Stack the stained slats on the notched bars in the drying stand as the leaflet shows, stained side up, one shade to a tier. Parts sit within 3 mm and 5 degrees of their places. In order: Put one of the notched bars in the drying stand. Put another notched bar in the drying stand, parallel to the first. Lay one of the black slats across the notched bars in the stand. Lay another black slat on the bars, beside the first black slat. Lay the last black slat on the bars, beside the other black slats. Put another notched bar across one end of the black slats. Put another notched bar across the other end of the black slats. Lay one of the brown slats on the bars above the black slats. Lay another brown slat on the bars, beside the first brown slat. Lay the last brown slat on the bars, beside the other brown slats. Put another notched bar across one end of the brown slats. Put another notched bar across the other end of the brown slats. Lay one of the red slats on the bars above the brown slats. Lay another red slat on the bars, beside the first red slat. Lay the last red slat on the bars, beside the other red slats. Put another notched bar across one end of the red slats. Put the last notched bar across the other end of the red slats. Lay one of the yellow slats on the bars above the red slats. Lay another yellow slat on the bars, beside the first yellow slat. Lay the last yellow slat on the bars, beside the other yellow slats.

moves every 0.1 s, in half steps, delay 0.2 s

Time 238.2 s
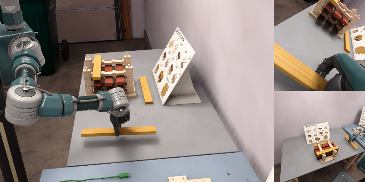C526 R468677534500600501499499600032t515525624i523572625m505572625r491540560l479539554e406609468

R507416555500532500500t503532488i499482495m500483494r500501498l500501499e509502503
R510426570500534500500e528496506
R512440583500534500500t503531489l500501499
R513454592500534500500i498483496m500484494r499501499l500501499
R512470599501534502500t502530490
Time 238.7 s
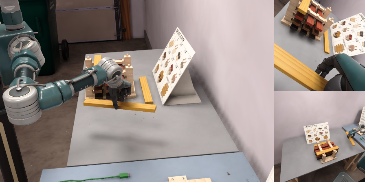C526 R470654548500600500527500596032t515525624i524572625m506572625r491541557l479540552e406609468

R512480602503536501500t502529490i498484496r499501499l500501499
R509486602502538499500m499485495r500502499
R504488600500536500500t503528490i498485496
R499488601500536500500
R494490600500538500500t503527491e599468578
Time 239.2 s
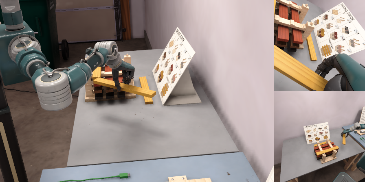C526 R474647575500600501557499582032t514524624i524571625m506572625r490542556l478542551e428603476

R486490600502538499500t503528491e596462595
R483488602502536499500t503529490
R478488601500536500500
R472488600500536500500
R466488598500536500500
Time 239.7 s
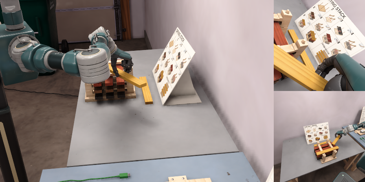C526 R471645602500600501581499559032t515524624i523571625m506571625r490543556l478542551e456594500

R464490598500536500500e544470648
R458490597500534500500e528472652
R455490596499532498500e514478649
R454494594499530498500e500488646
R456500593500528500500e489496634
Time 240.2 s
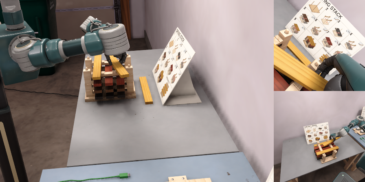C526 R462642628500600501596499530032t515524624i523571625m506571625r490543556l478542551e470586540

R459508584500522500500e481502617
R466516572502516499500
R477524546502510499500
R487528520
R494518506
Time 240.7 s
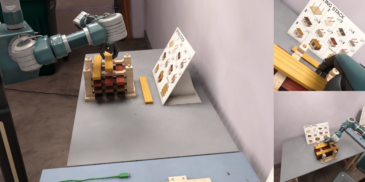C526 R452644651501600501600499509032t515524624i523571625m506571625r490543556l478542551e468585574

hold
hold
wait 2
R497506499
R496514498
R496520498
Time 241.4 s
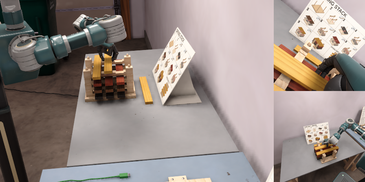C526 R451648652501600501600499508032t515524624i523571625m506571625r490543556l478542551e467588578

R496522501
R497520502
R497516502
R498512501
R498508501
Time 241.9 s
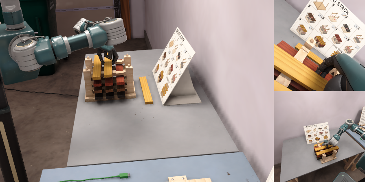C526 R451653652501600501600499508032t515524624i523571625m506571625r490543556l478542551e467591578

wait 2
Rt501515497i500492499m500492498
Rt500499500i500499500m500499500
R497498499i500501500m500501500
R496498501t500499500i500502500m500502500
R496496501t500499500i500503500m500502500
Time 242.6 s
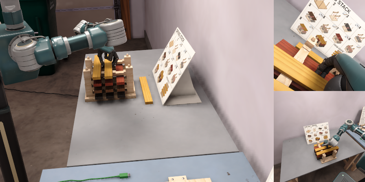C526 R451654652501600501600499508034t514523624i524571625m506571625r490543556l478542551e467592579

R498490501t500498500i500503500m500503500
R500472500
R504452495i499500500m500501500e500470486
R521436481503500501500t500498500i500499500m500499500r500499504l500499503e508462457
R542432465506500501500m500499500e513466432
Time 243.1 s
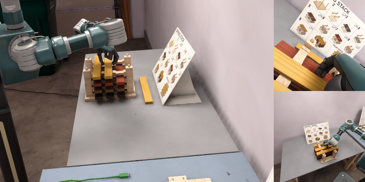C526 R452652652501600501600499508041t514520624i524575625m506575625r490543556l478542551e467591578

R561454448507500500500r500498507l501498506e516480411
R575482439507498500500t501500500r500500504l500499503
R580504436507498500500r500501503l500500503
R578516437507500500500r500500502l500500502
R574526437507500500500
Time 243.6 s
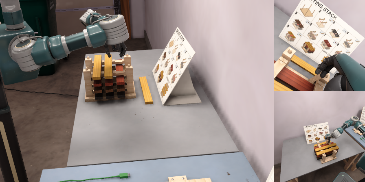C526 R465639641500600506600499509042t514518624i524575625m506575625r490541562l478540556e470584559

R573534440507500500500e495526408
R570544442507500500500r500499501l501500501
R566552445507500500500
R560564449507500500500r500499501
R554572455507500500500r500500501l500499501
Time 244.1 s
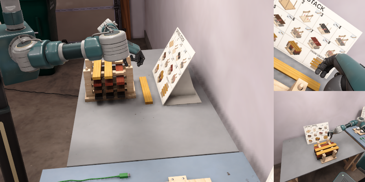C526 R486647625500599513600499509041t515518624i524575625m506575625r490541565l478540558e470592533

R544584464507500500500r500500501e489542457
R532590472506500498500
R518588481506500498500
R510582489504500499500e497536495
R504562495e499526503
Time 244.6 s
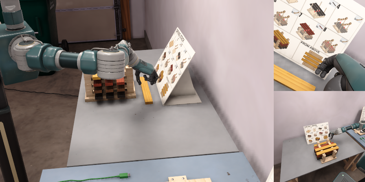C526 R500668614499598519600499509041t515518624i524575625m506575625r490540566l479539560e467603520

R499540498502500499500e499518503
R498518501
hold
hold
hold
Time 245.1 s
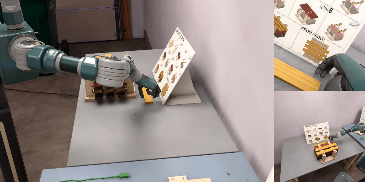C526 R502682613499598522600499509041t515518624i524575625m506575625r490540566l479539560e467610520

R497508499t500496500i500504500m500504500
R497518499
R498522501t500497500
R498520501
R497518502
R497514502
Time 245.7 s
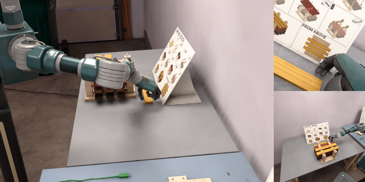C526 R502686613499598522600499509048t515515624i524578625m506578625r490540566l479539560e467612521

R498508501
hold
R497498499
hold
hold
hold
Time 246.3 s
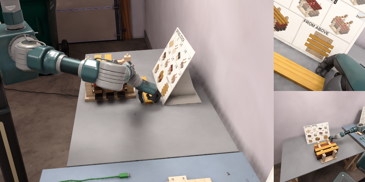C526 R502689613499598522600499509049t515515624i524578625m506578625r490540566l479539560e467613521

Rt500506500i500495500m500495500
hold
Ri500495500m500495500
Rt500504500i500495500m500495500
Rt500504500i500495500m500495500
Rt500499500i500499500m500499500
Rt501513497i499494498m500495498r500500499l500501499
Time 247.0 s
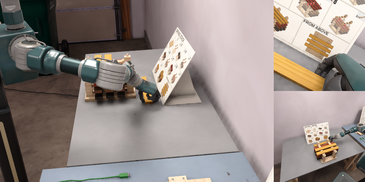C526 R502689613499598522600499509037t515521624i524572625m506573625r490540566l479539560e467613521

Rt502527492i499488497m500489496r500500497l501500497
Rt503534488i498484495m499485494l501500497
Rt503532489r500500497l501501497
R498498494i498483495m499484494r500500497l501501497
R499496484t503530490i499484496m500485495r500500497
R501496468t503528491i499485496m500486495r500500497l500500498
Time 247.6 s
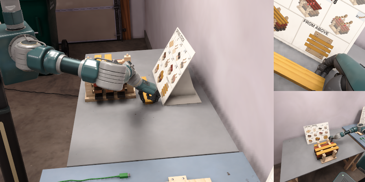C526 R502689613499598522600499509032t515524624i523571625m506571625r490540563l479539556e467613521

R501496454t502526492i499487497m500488496r500500497l500500498
R502498437t502523494i499488498m500489497l500500498e477488446
R503500424t502521495i499489498m500490497r500501498l500501498e471486440
R504500418t502519495i499490498m499490497e464484435
R506500417t502517496i499491498m499492498r499501499
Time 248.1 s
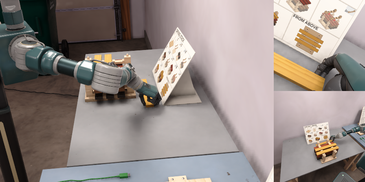C526 R503689602499598522600499509033t515523624i524571625m506571625r491540558l479540553e463612512

R506500417t502515497i499492498m499493498r499501499l500501499
R505500416t502514497
R504500426t501515496r500501499
R502500441t501516496r500502499
R501502458t501518496i499491498m500492497
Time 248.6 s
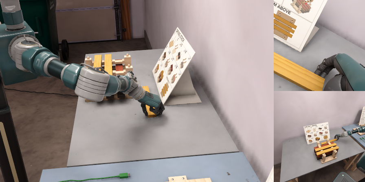C526 R505689580499598522600499509033t515522624i524570625m506571625r490541557l478542551e452609495

R501502473t502521495i499490498m500490497
R499500484t502522494i499489497
hold
hold
hold
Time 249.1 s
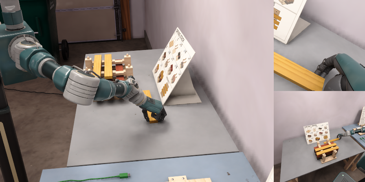C526 R506689569499598522600499509033t515523624i524570625m506570625r490543556l478542551e446608489

Rt501511498i499495499m500495499
Rt500499500i500499500m500499500
Ri500501500m500501500
Rt500499500i500502500m500502500
Rt500499500i500502500m500503500
Rt500498500i500503500m500503500
Rt500496500i500504500m500505500r500498503l500499503
Rt500497500m500506500r500497504
Rm500506501r500498506l501498506
Rm499504501r500500504l500499504
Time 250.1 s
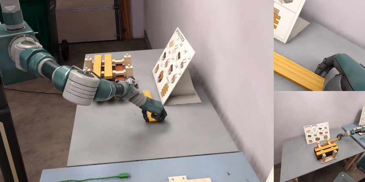C526 R506689569499598522600499509041t515518624i524575625m507574625r490543557l478541551e446608488

R497488507r500500503l500500503
R497468517497500499500r500500502l500500502
R494456542493500500500m500499500r500500502
R491458578487500499500m501498500r500500502e550488551
R489468603484500498500r500500502l501500501
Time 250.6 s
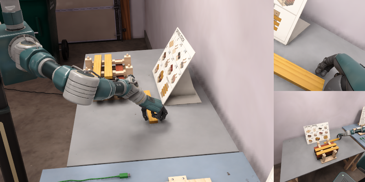C526 R506686570499598521600499509046t515517624i524576625m506579626r490541563l478540557e446607489

R489478610482500498500
R487486604482500498500m500499500
R488490594484500498500l500499501
R490496576490500499500e539494585
R491504549493500500500e523498557
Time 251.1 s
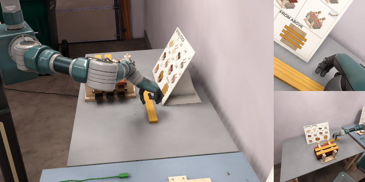C526 R503679595501600507600499509045t515517624i524576625m507577626r490541566l479540559e462606510

R495506525e511504531
hold
hold
hold
hold
